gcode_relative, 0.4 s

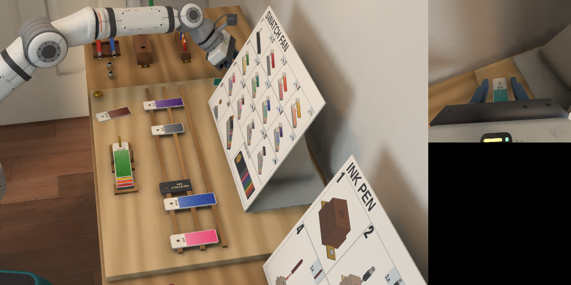R 817 373 52, 71 -1 -70, -3 -100 -1, 49. Camera 861 -1154 1003, -7 79 -61, 100 9 0

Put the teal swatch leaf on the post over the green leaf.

G91 G1 X1.3 Y0.8 Z-1.1 A-0.2 B0.1 C0.4 S48.8
